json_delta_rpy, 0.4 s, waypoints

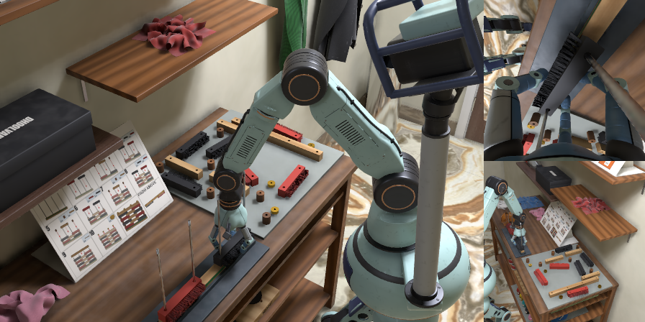R 397 4 68, -2 2 -100, 88 -48 -3, 50, tips 0 -37 147, 25 18 145, -26 18 145. Base. Camera 220 1181 1289, 10 -78 -61, -99 -12 -1

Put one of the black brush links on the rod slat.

{"arm": {"position": {"x": 0.0, "y": 0.0, "z": -3.0}, "rotation": {"roll": 0.0, "pitch": -0.2, "yaw": 0.0}, "grip": 0.37, "thumb": {"thumb_x": 0.0, "thumb_y": -2.4, "thumb_z": 0.2}, "index": {"index_x": 2.0, "index_y": 0.7, "index_z": 0.4}, "middle": {"middle_x": -2.0, "middle_y": 1.5, "middle_z": 0.0}}}
